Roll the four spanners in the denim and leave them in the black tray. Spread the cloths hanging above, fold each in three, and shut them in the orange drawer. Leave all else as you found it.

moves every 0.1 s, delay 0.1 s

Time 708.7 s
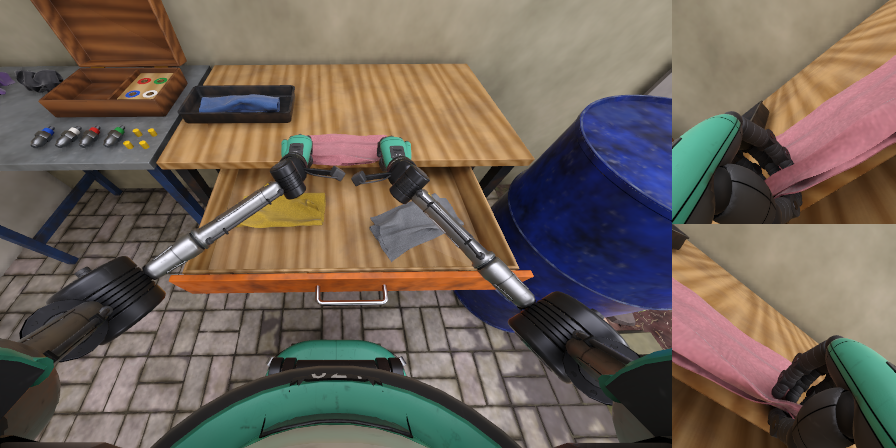C558 R535614377500584555501445584013t516538622i521564625m504568624r488563622l472565609e582592260 L480613379500586552499552414015t516466623i521438624m504434625r487438622l472436609e419585273 E500549

Rt500497501i500498500 Lt500502501i500499500r500501500
Rt500496501i500499500 Lt500502501r500501500
Rt500496501 Li500499501r500501500
Lt500502500
Ri500500501m500501501 Lr500501500l500501500
Rt500499501
R500503500501500500500t500502500i500498500m500499500 L500502500501500500500
R501504498504500500500t500505499i500496499 L500503498504500500500t500501500i500499500r500497500l500497500
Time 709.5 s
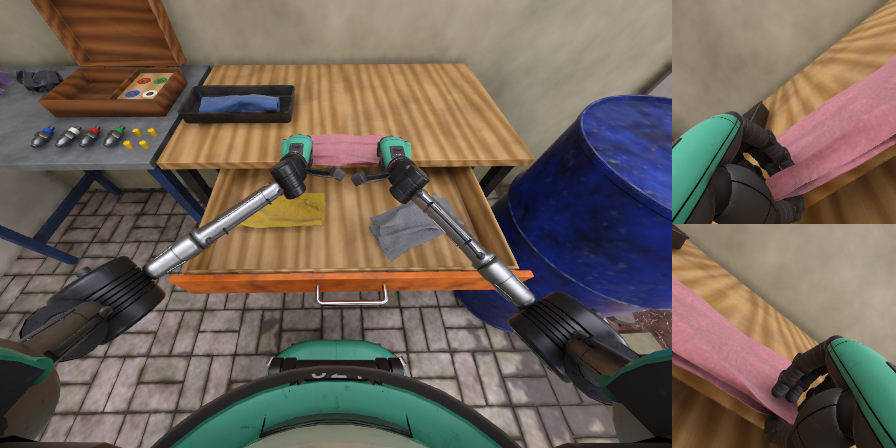C558 R535614377500584555501445584020t515531624i521565626m504568625r488561622l473563609e582592260 L480613379500585552499552415020t515470624i521437625m504434625r487441622l472439609e419585273 E500549

R501505496506500500500t500508498i499495498m500497499r500499500 L500503497506500500500i500498500m500502500r500494500l500494500
R500505495507500500500 L500502496507500500500
R499504496506499500500t501508497i499492498m500496499 L500502496507500500500t500497501i500503500m500505500r500500499l501500500
R500503496505499500500t501512495i500489497m500495498 L500501496506500500500t501492499i500504499m500502499r500504500l500504500
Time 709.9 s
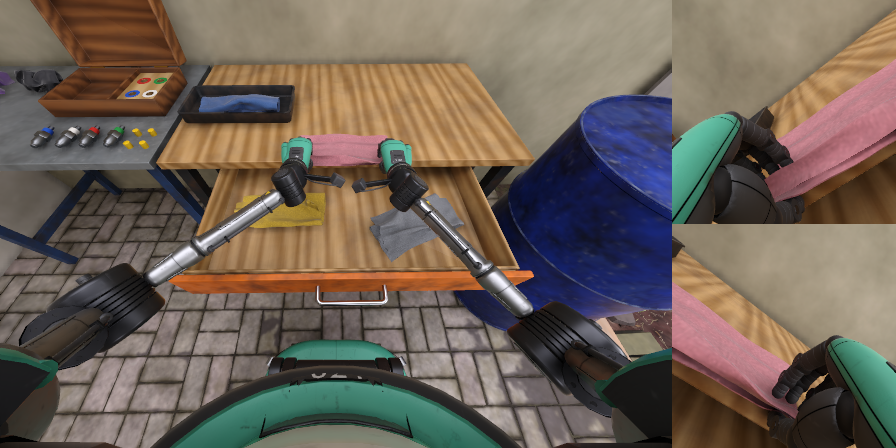C558 R536614376500579562501438579012t515538622i521564625m504567625r488561622l473563609e581594256 L480613378500581558499558419022t515471624i521435625m504433625r487436622l472434609e418587270 E500549

R500502497504500500500t501512496i500488497m500495499l500499500 L500501497505501500500t502481494i499511497m500505498r500505500l500505500
R500503497503500500500t501510497m500496499 L500500497504500500500t503471487i499516494m500509496r500504500l500504500
R499503497503500500500t501509496i499488496m500496499r500499500 L500500497504500500500t503475488i499516494m500509497r500503500
R500503497503500500500t501510496i499486496m500495499r500498500l500498500 L500502497504500500500t502481491
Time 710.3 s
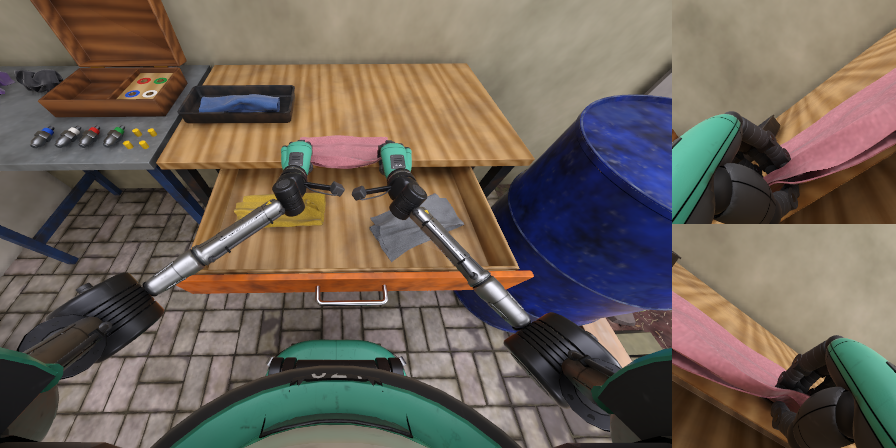C558 R536614375500574567500433574003t516546620i521563625m504564624r488560622l473562609e580596252 L480613377501576565499565424003t517456620i521440624m504438624r487440621l472438609e418588268 E500549

Rt501511495i500485495m500494498 L500502498504500500500l500501500
Rt501512495i500484495 Lt502482491i499517494m501506498r500501500l500502500
R500503499t501513494i499483494m501493498r500499500l500499500 Lt502481491m501507498r500502500l500502500
Rt501514493r500499500 Lt502481490i500518494l500502500
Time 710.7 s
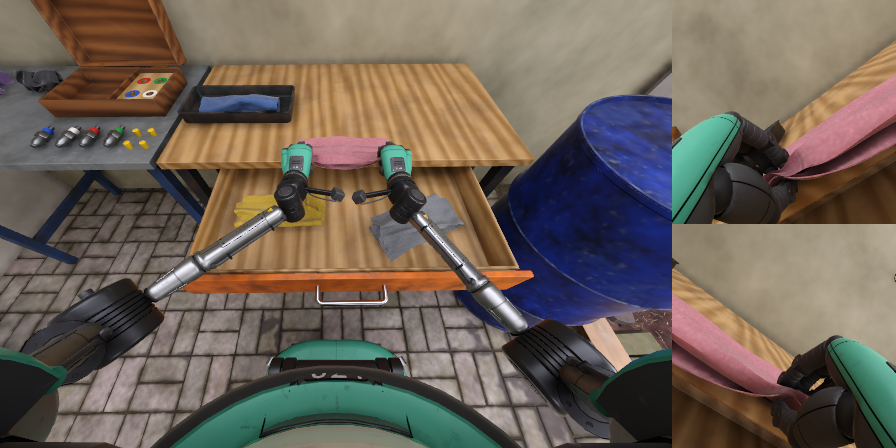C558 R536614375500572569500431572001t517547620i521562625m504564624r488559622l473560609e579597251 L480613376501573568499568427000t517454620i520439625m504439624r487442622l473440609e418590266 E500549

Rt502516492i499481493r500498500l500499500 Lm500508498r500502500l500502500
Rm500492497l500499500 Lt502480490i500519493m500508497
Rt502518491i500480493 Lm500508497r500502500
Rt502518490i500479493l500499500 Lt502479489i499519493m501508497l500501500
Rm500491497 Lm501509497
Rt502519490i500479492r500499500l500499500 Li498520492r500501500l500501500
Ri500478492 Lt501478488i498520492l500501500
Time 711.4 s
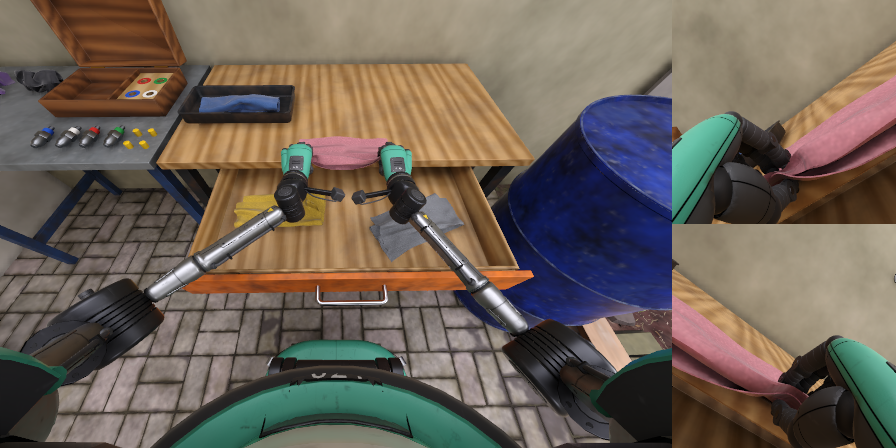C558 R535614374500572569500431572000t517547620i520562626m504563625r488557622l473558609e579597251 L480613376501573569499569427000t518455621i522440626m504440625r487446622l473443609e418590266 E500549

Rt502520490m501491497r500498500l500499500 Lm500509496r500501500l500501500
Rl500499500
Rm501490496l500499500 Ll500501500
Rt501521489i496478491r500499500l500499500
R500503500l500499500
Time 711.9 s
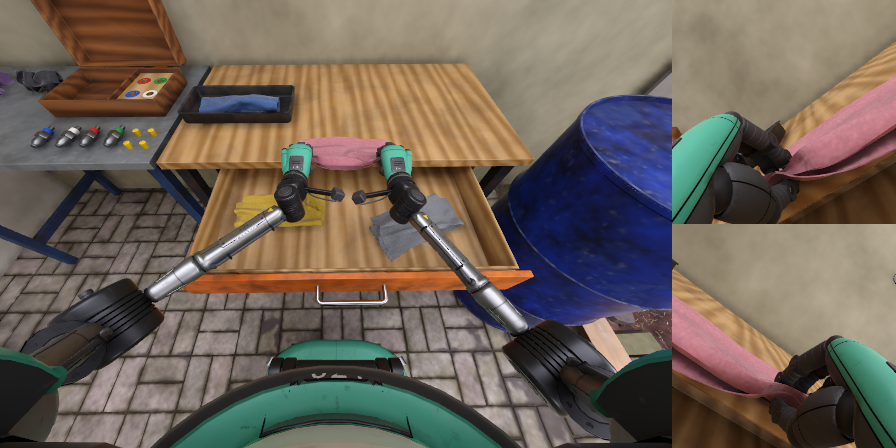C558 R535614374500572569501431572000t519547621i524562626m504562625r488555622l472557609e579597251 L480613376501573569499569427000t518455621i522440626m504441625r487447622l472445609e418590266 E500549

R501502500498501499500 L499500500499500500500
R501501499 L499499499
R501499497 L499498497
R501498496 L499497495499500500500i498520492
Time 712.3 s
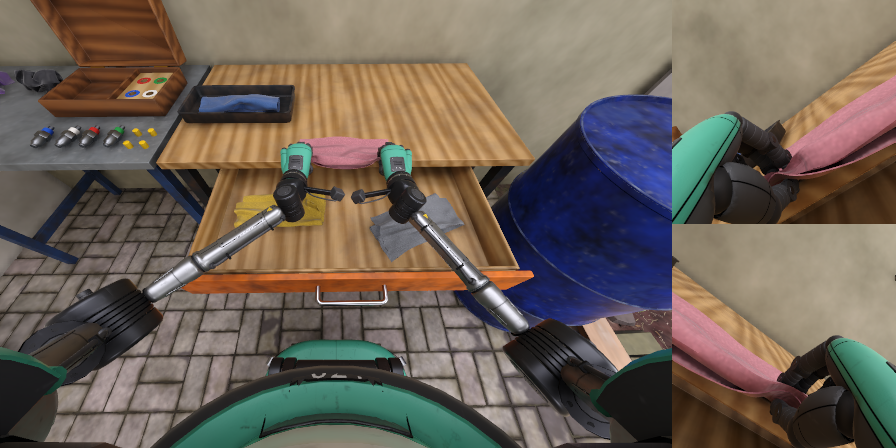C558 R535613374501573568500432573000t518547621i522562626m504562625r488554622l472556609e579597250 L480612376501573568499568427000t518455621i522440626m504441625r487447622l472445609e418589266 E500549

R501497495498500500500 L499496495498500500500t501477488
R500497494497500500500 L500495494498500500500
R500495494497500500500 L500495494498500500500r500501500
R501495494 L500495494497500500500m500509497
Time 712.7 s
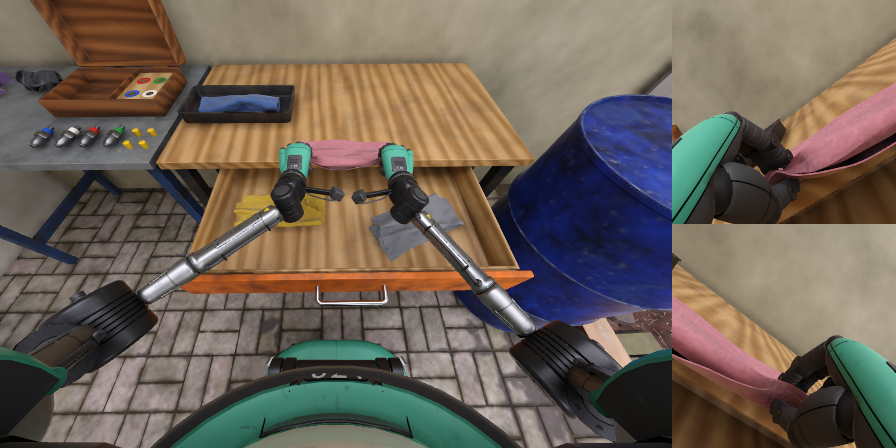C558 R535612371501575566500434575000t517547621i521562626m504561625r488554622l472556609e581596250 L480611373501575566499566425000t519455621i523440626m504442625r487447622l472445609e416589265 E500549

R501493495498500500500 L500494495i496521492
R500492495497501500500 L500492495498500500500l500501500
R500489495497500500500 L500490495497500500500m501508496e494495503
R500488493497500500500 L500487494496500500500t503476487i502522491r500501500l500501500e493494504
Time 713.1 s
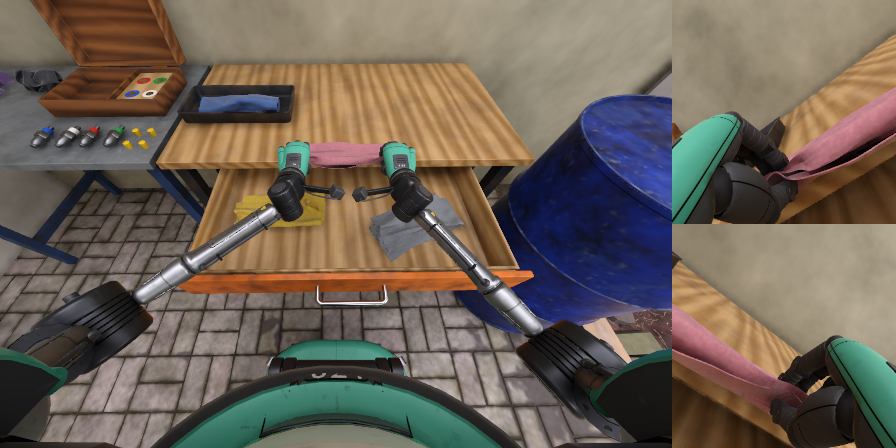C558 R535609369501577564501436577000t517547621i521562626m504561625r488554622l472556609e583595250 L480608371501577564499564423000t516455621i517441626m503444625r487448622l472446609e415589264 E500549

R500486492496500500500 L500486492495500500500t503476488e494494503
R500485492495500500500 L500485491495500500500e495495503
R501485492495500500500 L500484492495500500500
R500486491495500500500 L500485492495500500500t500476487l500501500
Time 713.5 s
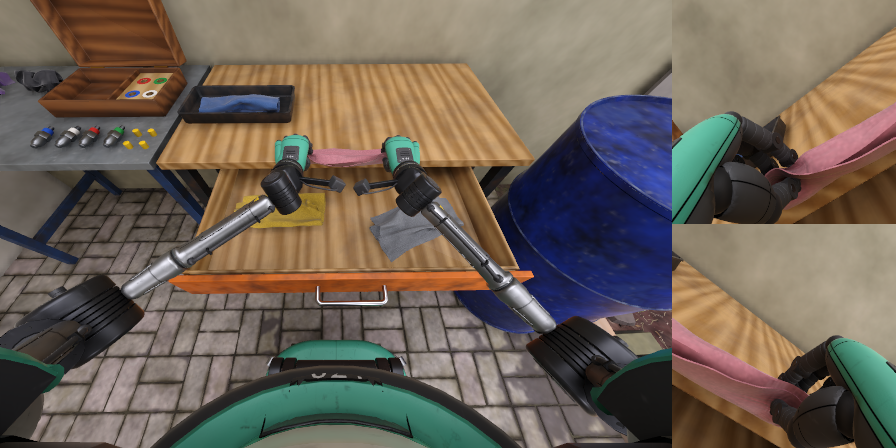C558 R536604366501581559501441581000t517547621i521562626m504561625r488554622l472556609e586594251 L480603367501581558499558419000t520454622i528442626m504444624r487449622l472446609e412586266 E500549

R498485492495500500500e506494507 L498485492495500500500i492520492m500508497
R496485493495500500500e504494509 L495485492495500500500
R492485493495500500500 L492486493495500500500r500501500
R489488493496500500500 L490489493496500500500t500475487l500501500
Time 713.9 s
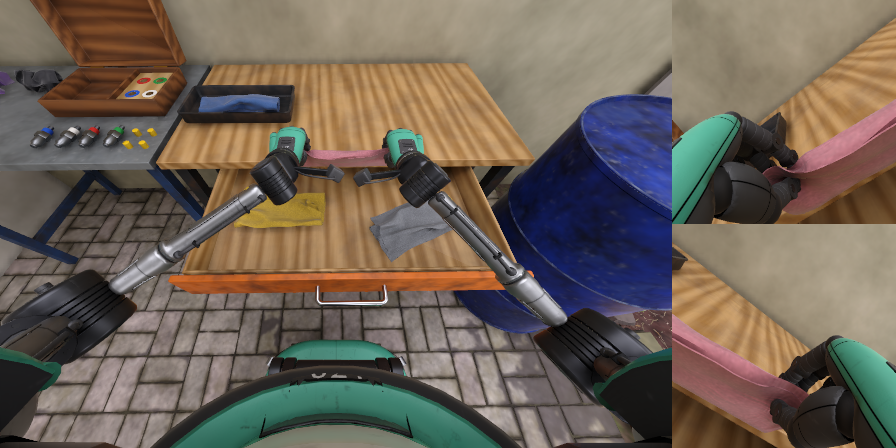C558 R534598362501585553501447585000t517547621i521562626m504561625r488554622l472556609e589591253 L479596364501585553499553415000t519454622i528442626m503445624r487449622l472447609e410584267 E500549

R488493493496500500500 L488494493497500500500m501507497
R486498494 L486498494497500500500i492521491
R484501494498500500500 L484501494m501508496r500501500
R483503494 L483503494498500500500t501475486
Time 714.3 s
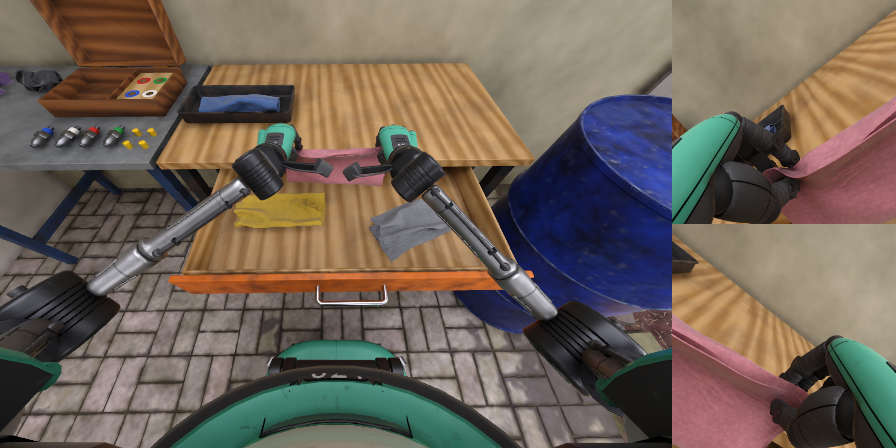C558 R529596359501587549501451587000t518547621i521562626m504561625r488554622l472556609e586592256 L473594361501587548499548413000t518453621i530445626m503445625r487450622l472448609e406582266 E500549

R484503494498501500500 L482503495t502476487l500501500
R485504495 L484504495498500500500
R487505495499500500500 L487505495
R489507495 L489506495
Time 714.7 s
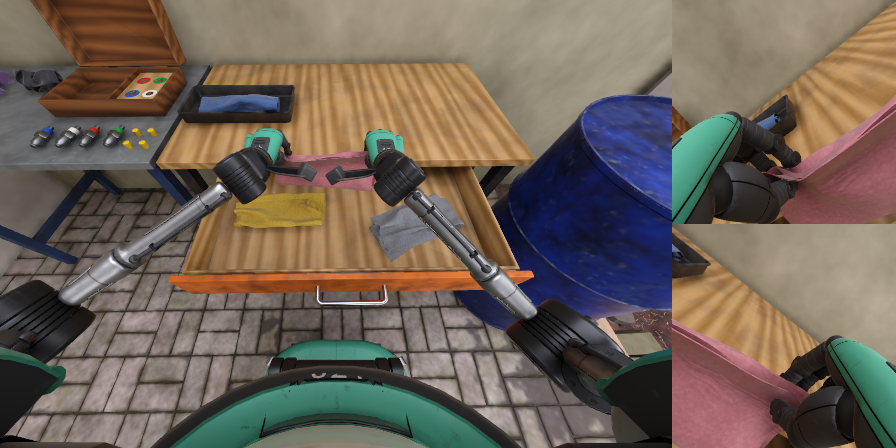C558 R522598357501588547501453588000t518547621i521562626m505561625r488554622l472556609e581594257 L467596359501589546499546411000t517453621i530445626m503445625r487451622l472449609e400580262 E500549

R490509495499500500500 L490509495499500500500e490495493
R491511496 L490511496
R492514496 L491514496
R493515496499500500500 L493515496
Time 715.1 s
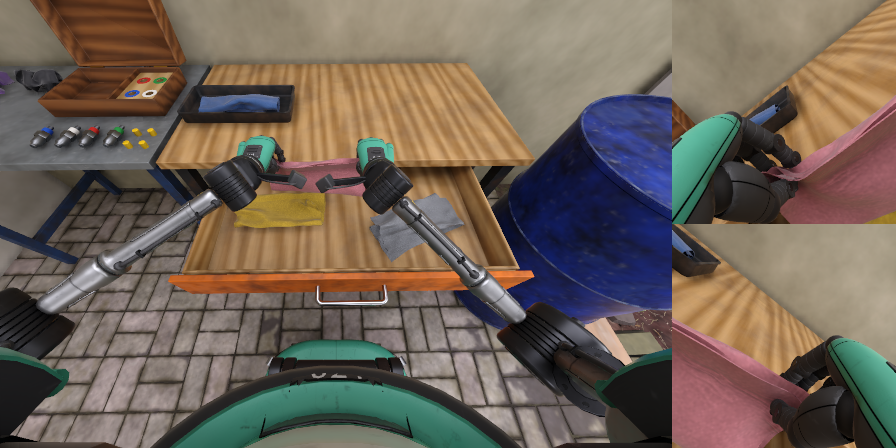C558 R518602355501589546501454589000t518547621i521562626m505561625r488554622l472556609e578595256 L463600357501589546499546411000t517453621i530445626m503445625r487451622l472449609e396578259 E500549

R494515496e499501497 L494516496499500500500
R496514497 L495514497
R498512498 L497512498
R498508499 L498508499
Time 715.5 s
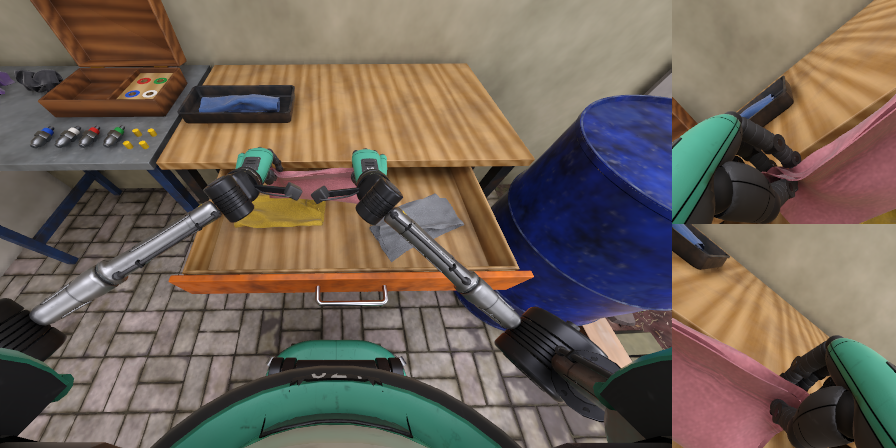C558 R516608354501589545501455589000t518547621i521562626m505561625r488554622l472556609e577596255 L460607356501589545499545411000t517452621i530445626m503445625r487451622l472449609e395579256 E500549

R499503500
hold
hold
hold
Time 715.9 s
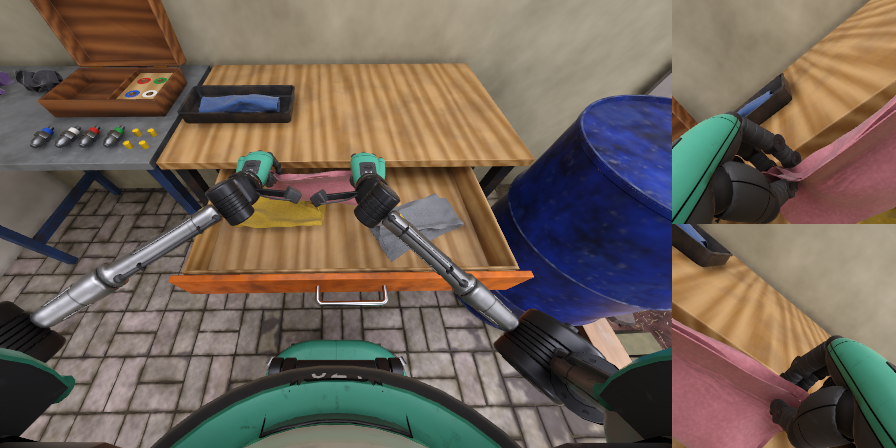C558 R515609354501589545501455589000t518547621i521562626m505561625r488554622l472556609e576597254 L460608356501589545499545411000t517452621i530445626m503445625r487451622l472449609e395579255 E500549

hold
hold
hold
hold
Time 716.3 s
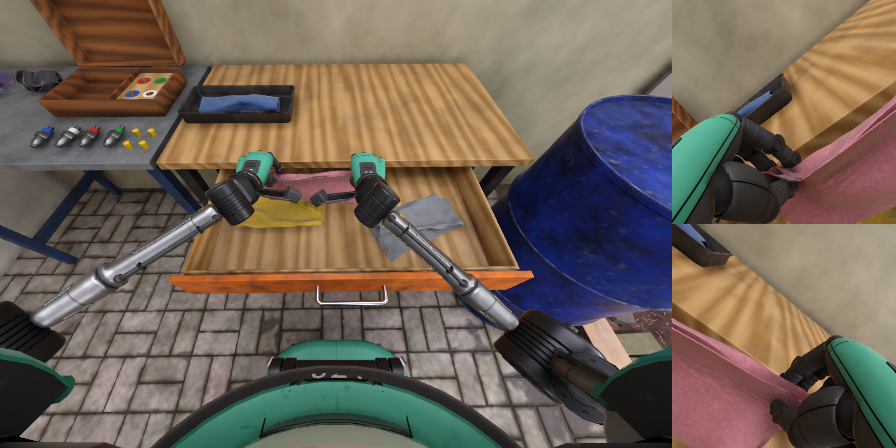C558 R515609354501589545501455589000t518547621i521562626m505561625r488554622l472556609e576596254 L460608356501589545499545411000t517452621i530445626m503445625r487451622l472449609e395579255 E500549

hold
L499499500
hold
hold
hold
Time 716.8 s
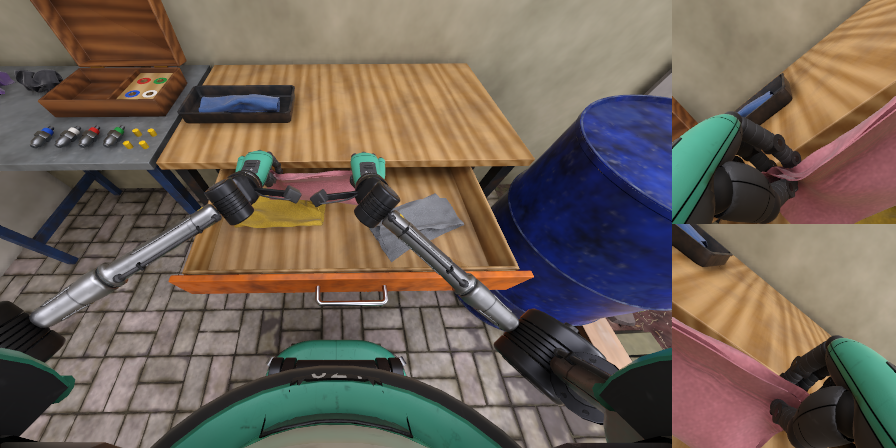C558 R515609354501589545501455589000t518547621i521562626m505561625r488554622l472556609e576596254 L460608356501589545499545411000t517452621i530445626m503445625r487451622l472449609e395579255 E500549

hold
R500502500 L500502500
R500505500 L500505500
R500508499500499500500 L501509499
R501510499 L501510499500499500500
R501512500 L500512499
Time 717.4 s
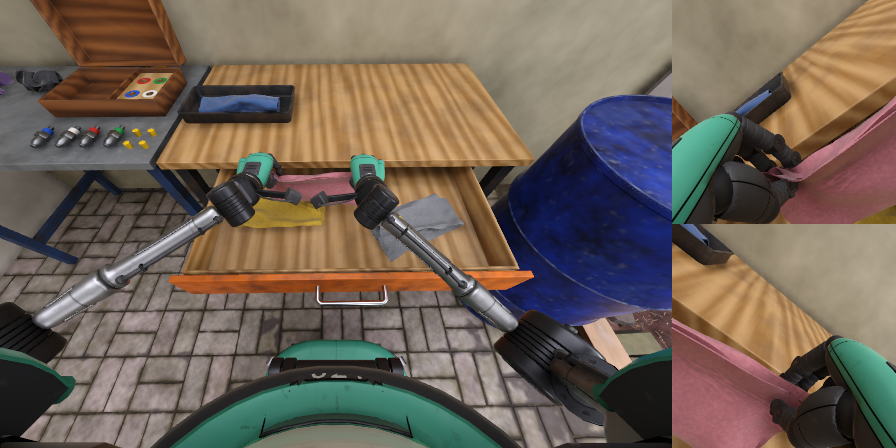C558 R515611354501589545501455589000t518547621i521562626m505561625r488554622l472556609e576597253 L460610356501589545499545411000t517452621i530445626m503445625r487451622l472449609e395580254 E500549

R500513499 L500513499
R500513498 L500514498
R500513497 L500513497
R500510494498500500500 L500510494499500500500
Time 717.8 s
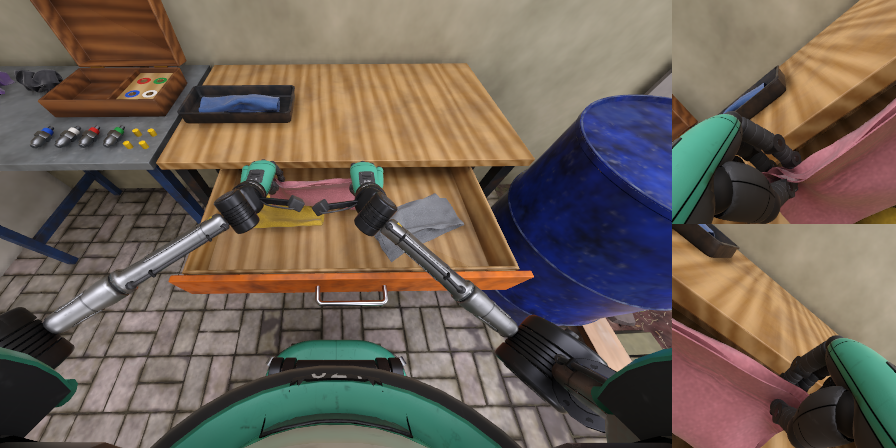C558 R515617353500589545501455589000t518547621i521562626m505561625r488554622l472556609e576597251 L460615355500589545500545411000t517452621i530445626m503445625r487451622l472449609e397582253 E500549

R500507491497500500500 L500507490497500500500
R500504488496500500500 L500504488496500500500e494496497
R501504486496500499500 L500503486496500500500e493495497
R500504486497500500500 L499504486497500500500
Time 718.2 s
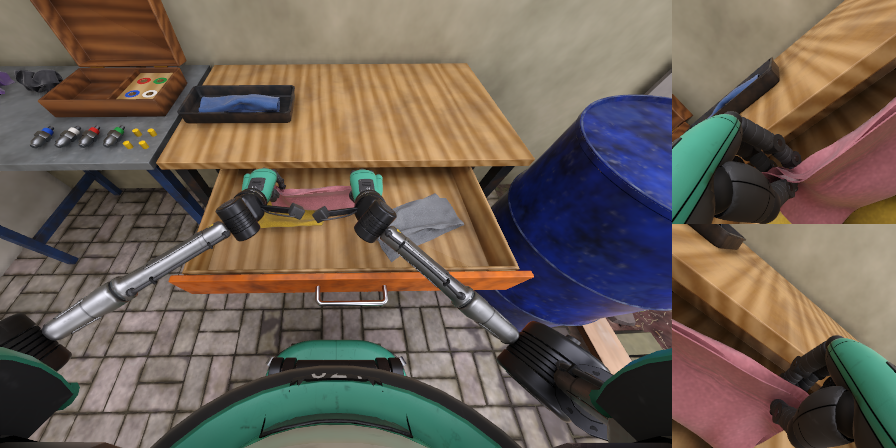C558 R515620350500591542501458591000t518547621i521562626m505561625r488554622l472556609e577598249 L460619352500591542500542409000t517452621i530446626m503445625r487451622l472449609e396582252 E500549

R500505487497500500500 L500505487497500500500
R500505488497500500500 L500506488497500500500
R501506488497500500500 L500506488497500500500
R501508489497500500500e505499496 L499506488497500500500i490517493
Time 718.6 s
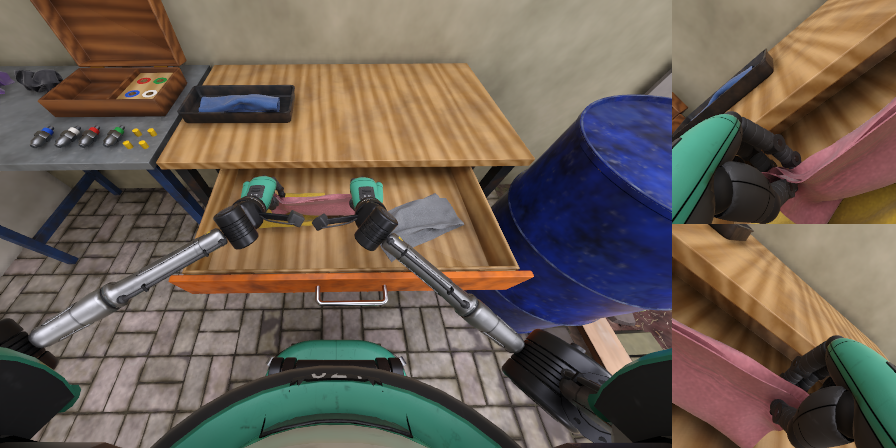C558 R515622344500592538500462592000t518547621i521562626m505561625r488554622l472556609e578598246 L460621346500593538500538407000t517452621i530446626m503445625r487451622l472449609e394581250 E500549

R500507489497500500500 L499507489497500500500
R500507490496500500500 L500508489496500500500i490517492
R500509489496500500500 L500509490496500500500i491518492
R501509490496500500500 L500509490497500500500i494520491
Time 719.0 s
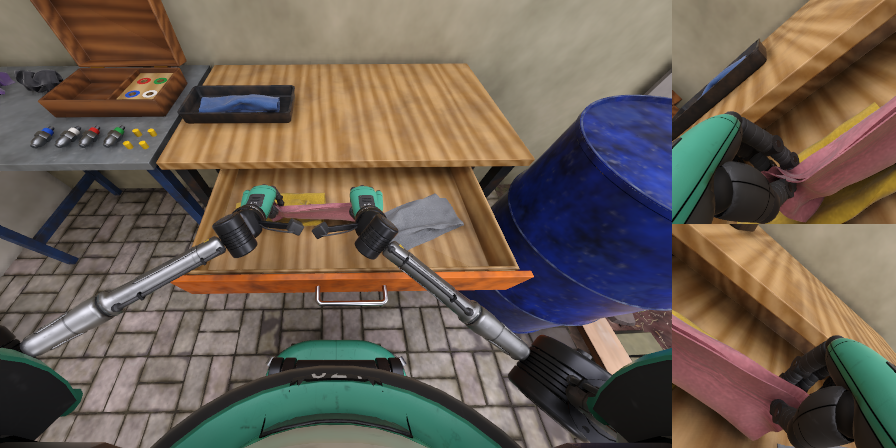C558 R515625339500594534500466594000t518547621i521562626m505561625r488554622l472556609e579598244 L460624341500594534500534406000t515452621i526444626m503445625r487451622l472449609e393581248 E500549

R501510490497500500500 L499509490497500500500i497522490
R501509491497500499500 L499509490496500501500
R501510491497500499500 L499510491496500501500
R501510491497500500500 L500510491497500500500
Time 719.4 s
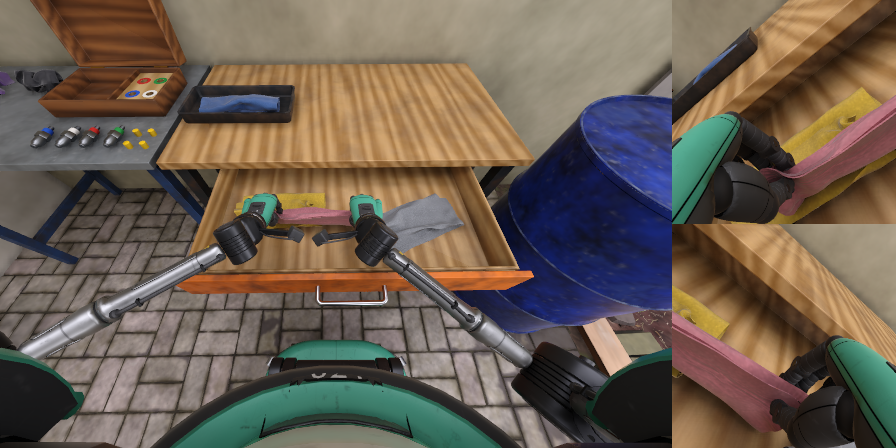C558 R515629335500596529500471596000t518547621i522562626m505561625r488554622l472556609e580599242 L460628337500596529500529404000t515452621i524443626m503443625r487451622l472449609e393581246 E500549

R501511491497501500500 L500511491497500500500i494520491
R501511492497501500500 L500511492497500500500
R500511493497500500500 L499511492
R500511493 L499510493498500500500
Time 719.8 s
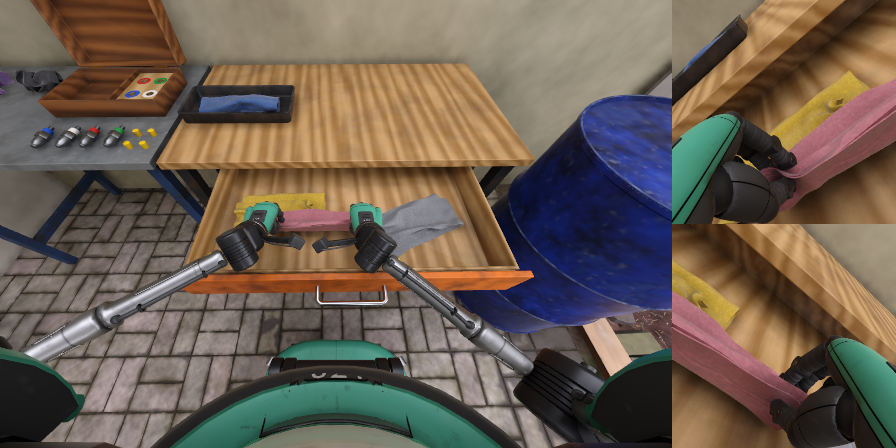C558 R515634331501597525501475597000t518547621i521561626m505561625r488554622l472556609e580599240 L460633333500597525500525403000t515452621i525444626m503443625r487451622l472449609e393581245 E500549

R501510494498500500500 L500509494
R501507495 L500507495
R500505497 L500506496499500500500
R500503498
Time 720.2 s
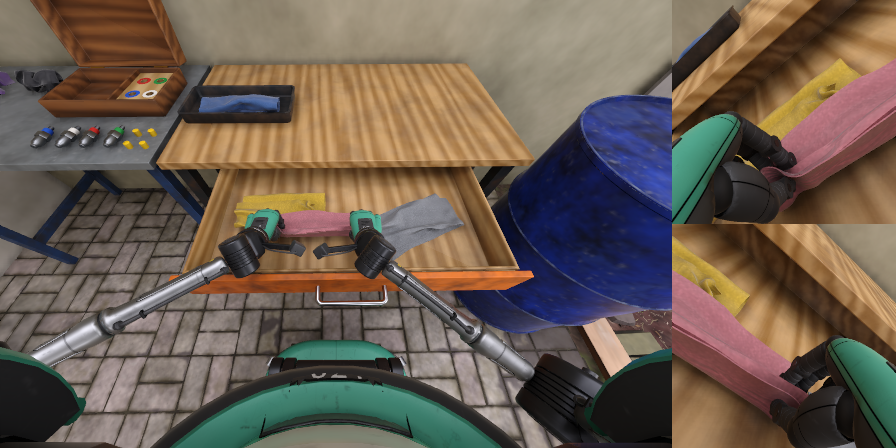C558 R515638329500597522501478597000t518547621i521561626m505561625r488554622l472556609e580600238 L460637331500597523500523403000t515452621i525444626m503443625r487451622l472449609e393582243 E500549

hold
hold
R500501498 L500502498500501500500
R500502495 L499504496
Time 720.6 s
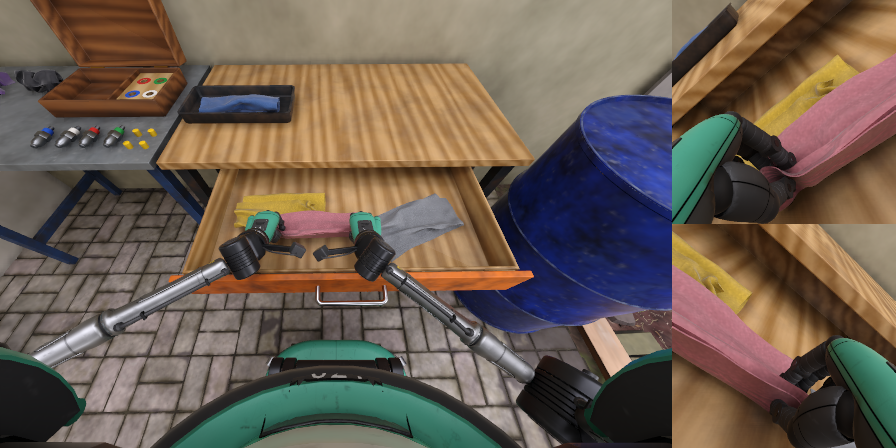C558 R515639328500597522501478597000t518547621i521561626m505561625r488554622l472556609e580600238 L460638330500598522500522402000t515452621i525444626m503443625r487451622l472449609e393582243 E500549

R500503493 L499504494e496497498
R500503494 L499503494500500499500t504477487
R500502496t500514493i499482493m500492497r500501500l500501500 L500502495t503485492i495516493m501507497r500498500l500498500
R501500497499500500500t498498500i499492497m500497499r500505500l500505500 L500501496499500500500t501499500i496507497m501503499r500494500l500495500
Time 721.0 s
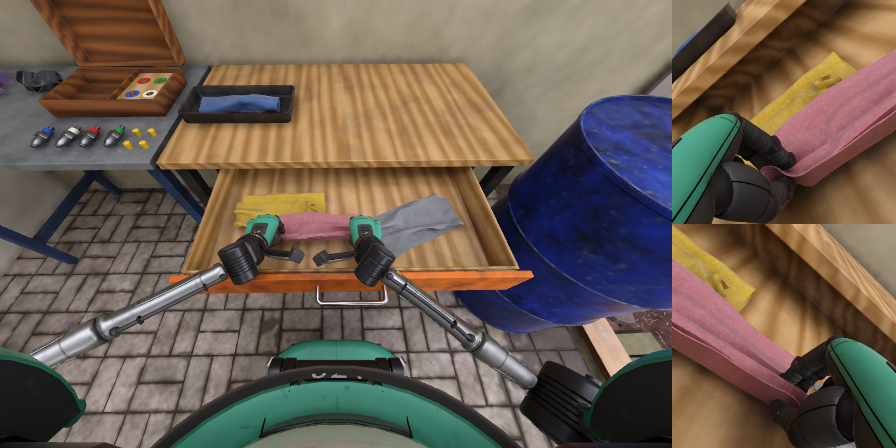C558 R515640326500597523501477597000t518547621i522562626m504561625r488554622l472556609e580600236 L460639328501597522499522403000t515452621i525444626m503443625r487451622l472449609e392581242 E500549

R501500497498500500500t497486503i499499499m499500500r500508500l500506500 L500501496t500515503i497496499m501495500r500491500l500487500
R501500496t497486503r500506500l500506500 L500500496498500500500t501512503i497500499m501499500r500494500l500495500
R500499495498500500500t498482503i500507500m500505500r500507500l500508500 L500499496t501516502i498494499m501494500r500491500l500492500
R499498495498500500500t500493501i500503500m500502500r500502500l500504500 L500498496498500500500t500506501i499498500m500498500r500496500l500497500
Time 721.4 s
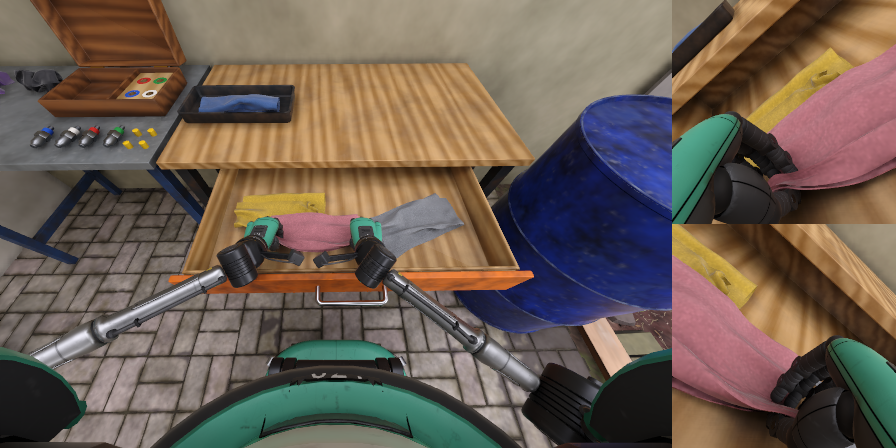C558 R515640324500598521501479598011t515534624i521560625m504561625r488562622l472563609e581600235 L460639326500598520499520402008t515464624i521442625m504441625r487442621l472440609e391581241 E500549

R499499496497500500500t500491500i500507500m500507500r500507500l500507500 L500498496498500500500t500507500i500493500m500494500r500493500l500492500
R499499497t500496500i500502500m500503500r500503500l500502500e502499503 L501498497498500500500t500501500i501498500m500498500r500498500l500497500
R500498498498500500500t500491500i500507500m500507500r500507500l500507500 L500498498497500500500t500506500i501493500m500493500r500493500l500493500
R500497498498500500500t500497500i500503500m500503500r500503500l500503500 L500497498t500501500i500498500m500498500r500498500l500498500
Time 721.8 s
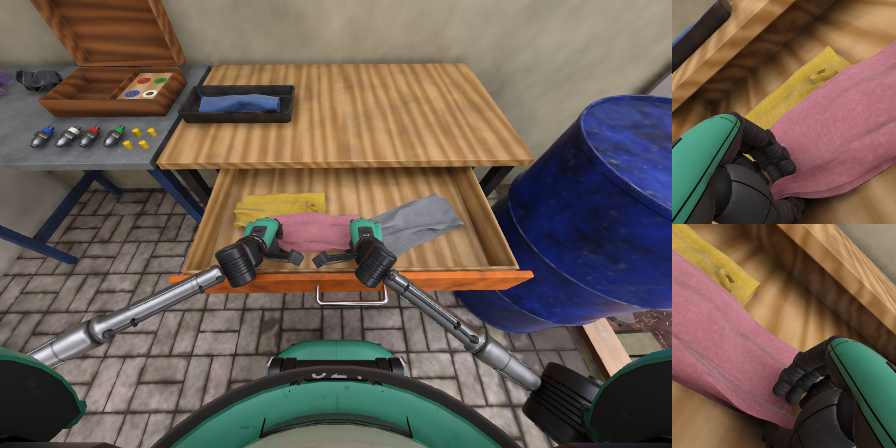C558 R515640323500598518500482598027t515525624i521567625m504567625r488568622l472569609e581599236 L460639325500598518499518402021t515471625i521436625m504436625r487435621l472433609e391580242 E500549

R500494499t500495500i500507500m500506500r500506500l500507500 L500494499t500506500i500493500m500494500r500493500l500494500
R500490500499500500500 L500491499t500507500i500493500m500493500r500493500l500493500
R500486501 L500486501
R500483502 L500483502r500497500
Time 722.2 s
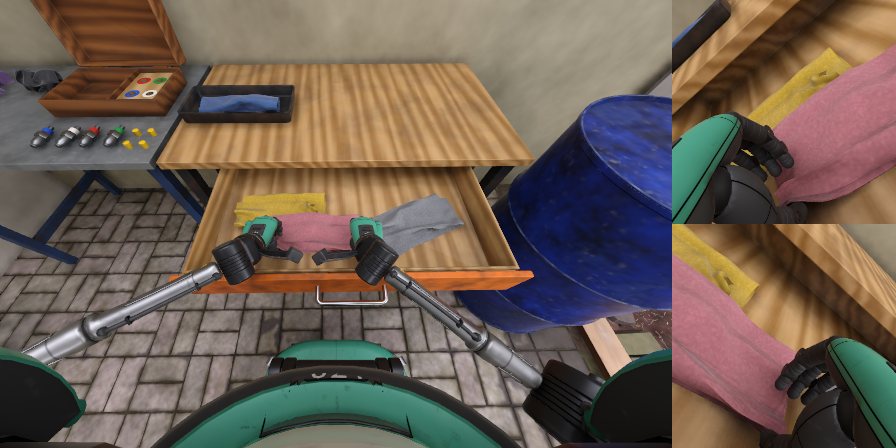C558 R515637322500599515501485599039t515520624i521574625m504574625r488574622l472577609e581599236 L460636324500599516499516401036t515478625i521428625m504428625r487427622l472425610e390579242 E500549

R500488501 L500488502
hold
L500499500
R500500500
R500498500t500502500i500498500m500498500r500498500l500498500 L500498500
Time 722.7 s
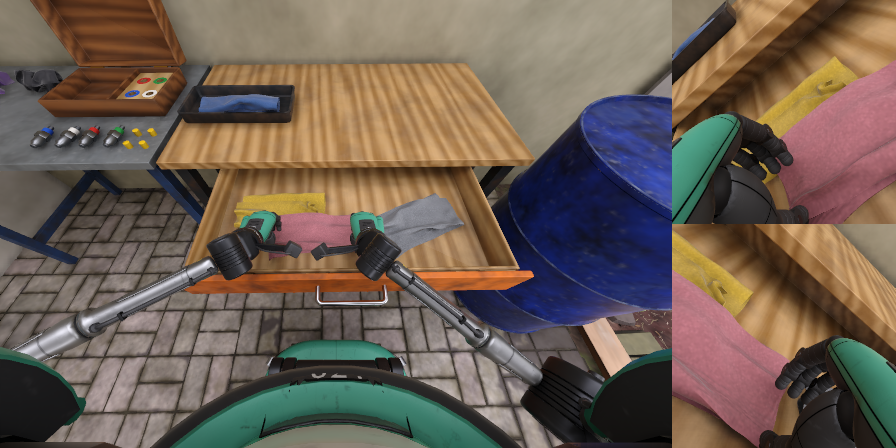C558 R515633323500599515500485599040t515519624i521575625m504574625r488574622l472577609e581599238 L460632325500599516499516401039t515480625i521426625m504426625r487425622l472424609e389578243 E500549

R500492500t501505500m500499500 L500493500499500500500
R500485500501500500500t500502500m500499500 L500486500
R500477500502501500500t500504500i500498500m500499500 L500479500
R500473500502501500500t500499500i500499500 L500474501
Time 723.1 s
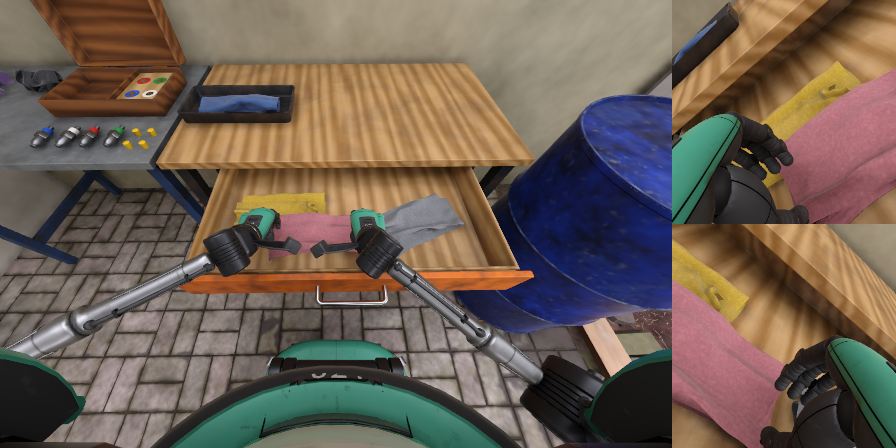C558 R515629323500599516501484599035t515522624i521573625m504573625r488573622l472575609e581599238 L460628324500599515499515401039t515480625i521426625m504426625r487425622l472424609e389577243 E500549

R500471500502500500500 L500471502e494490508
R500472499502500500500t500500501i500499500m500498500r500498500l500498500 L498471502
R499475496504500500500t500504500i500498500m500499500e502499504 L495471504
R496479491507500500500t500501500i500499500m500499500e504499499 L491473506
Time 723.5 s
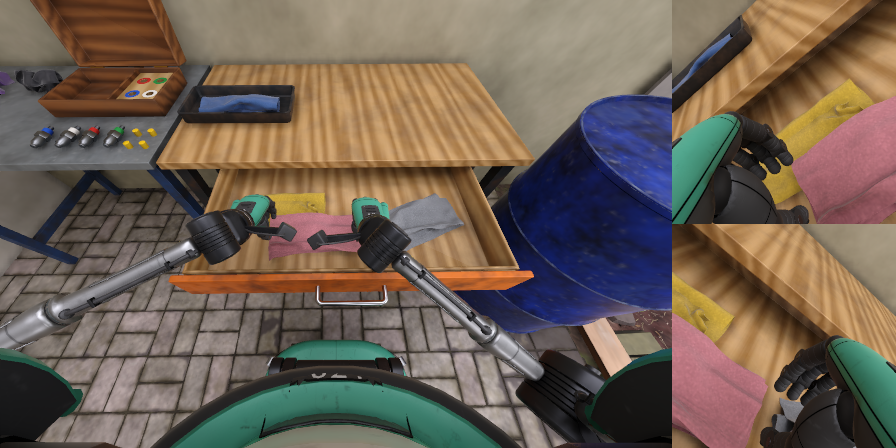C558 R515617322500598519501481598034t515522625i521571625m504571625r488571622l472574609e580599240 L459616325500599515499515401039t515480625i521426625m504426625r487425622l472424609e387574246 E500549

R493484484509500500500 L482475508
R490488478509500500500t500500499i500499500m500499500r500499500l501498500 L475479510
R490494474510500500500t500501500 L471485509
R490499474510500500500l500499500 L471492508
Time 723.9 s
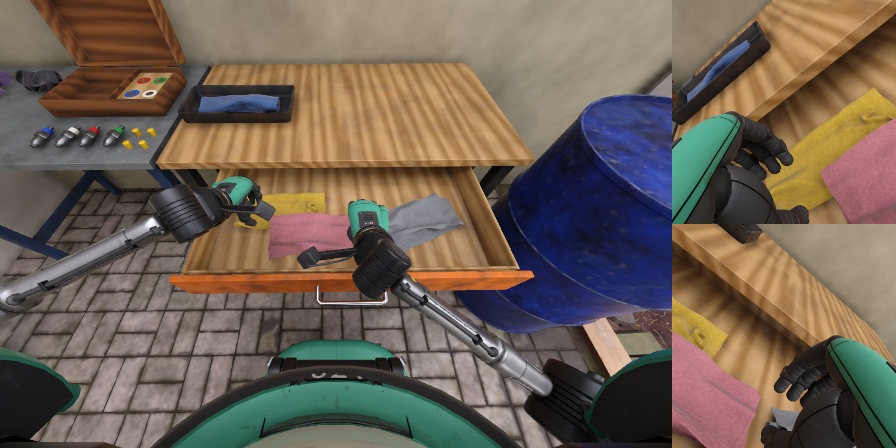C558 R512610316500595531501469595031t515524624i521570625m504570625r488570622l472572609e581599237 L451606329500599515499515401039t515480625i521426625m504426625r487425622l472424609e382566247 E500549

R491502474510500500500 L472496506
R492503475508500500500 L474497505
R494503479507499500500 L478498503
R495504484505499500500 L482499502
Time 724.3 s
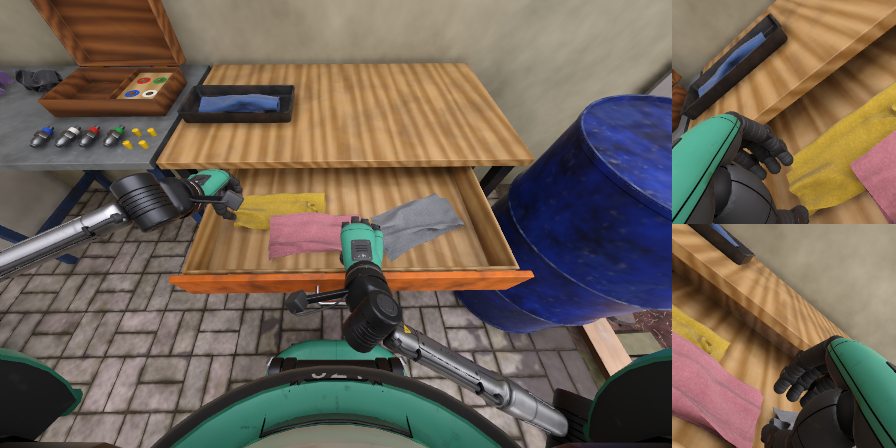C558 R508611306500590544502456590030t515525624i521569625m504570625r488570622l472572609e583599228 L440605331500599515499515401039t515480625i521426625m504426625r487425622l472424609e376555243 E500549

R497503491 L490500501
R499501497501500500500
R500500500
hold
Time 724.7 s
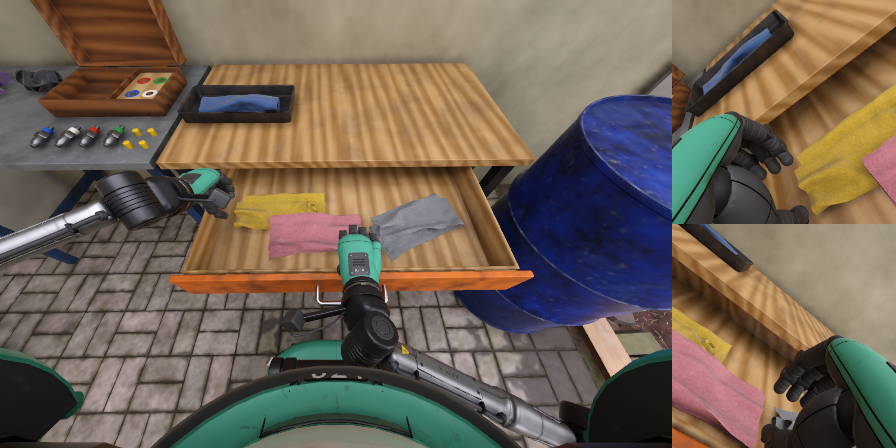C558 R507612303500588547501453588030t515525624i521569625m504570625r488570622l472572609e584598225 L436605332500599515499515401039t515480625i521426625m504426625r487425622l472424609e374550241 E500549

B499500500
B490500501
B475500501
B460500502
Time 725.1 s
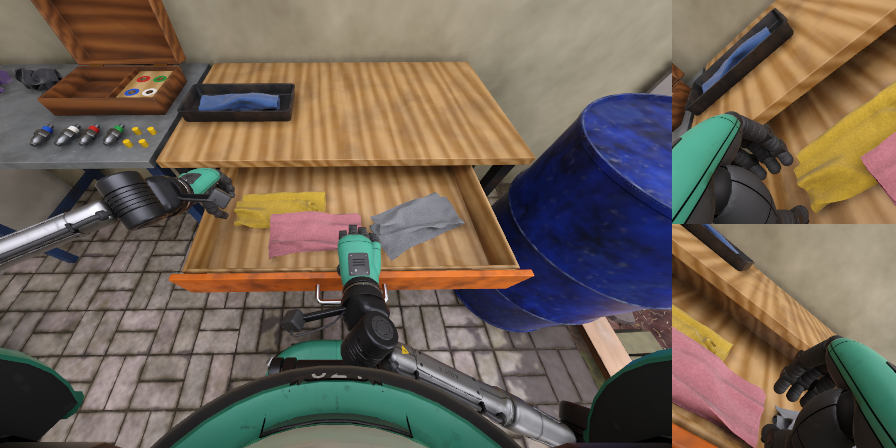C558 R507612302500588547501453588030t515525624i521569625m504570625r488570622l472572609e584598224 L436605331500599515499515401039t515480625i521426625m504426625r487425622l472424609e374550241 E500549

B453500502
B455500503
B466500502
B484500501
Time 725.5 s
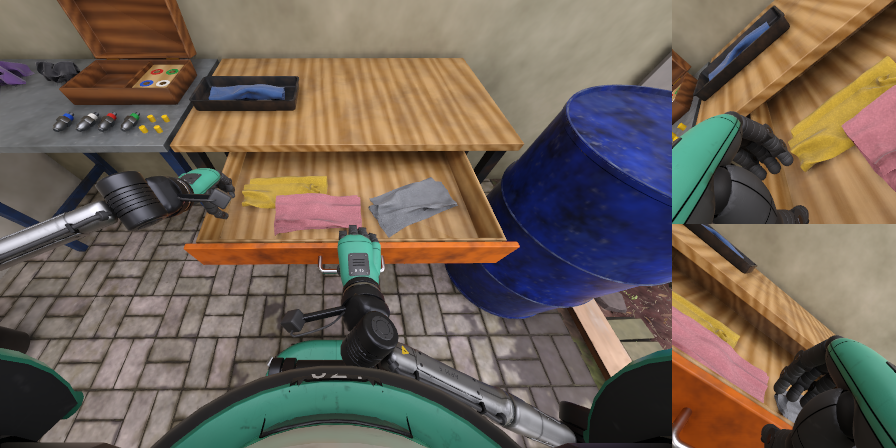C557 R507611304500588548501452588030t515525624i521569625m504570625r488570622l472572609e584599229 L436604332500599516499516401039t515480625i521426625m504426625r487425622l472424609e374551245 E500549

hold
hold
hold
hold
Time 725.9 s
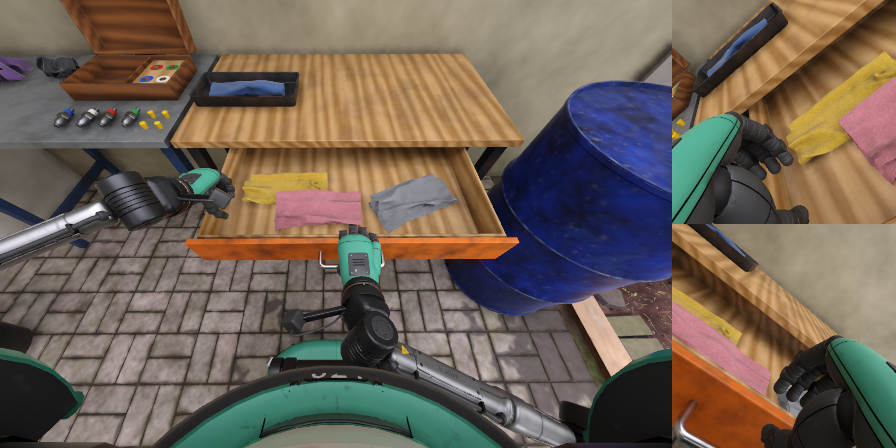C558 R507612302500588547501453588030t515525624i521569625m504570625r488570622l472572609e584598224 L436605331500599515499515401039t515480625i521426625m504426625r487425622l472424609e374550240 E500549

hold
hold
hold
hold
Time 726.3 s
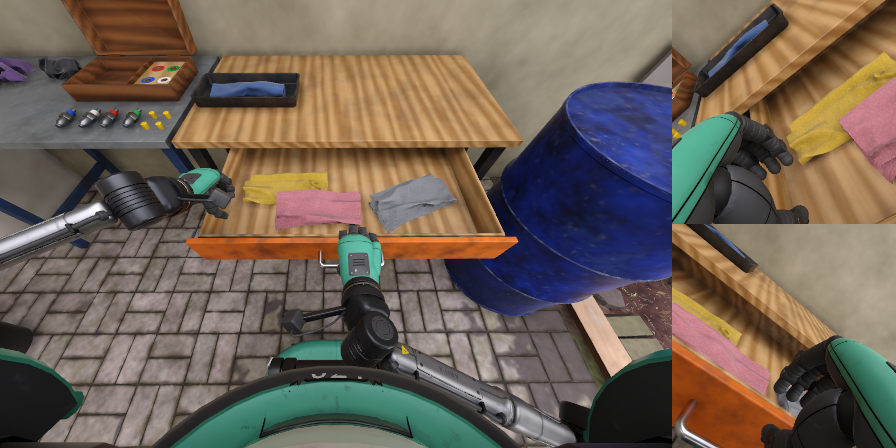C558 R507612303500588547501453588030t515525624i521569625m504570625r488570622l472572609e584598225 L436605332500599515499515401039t515480625i521426625m504426625r487425622l472424609e374550241 E500549

hold
hold
R500503499t500499500i500501500r500501500l500501500
R500508499
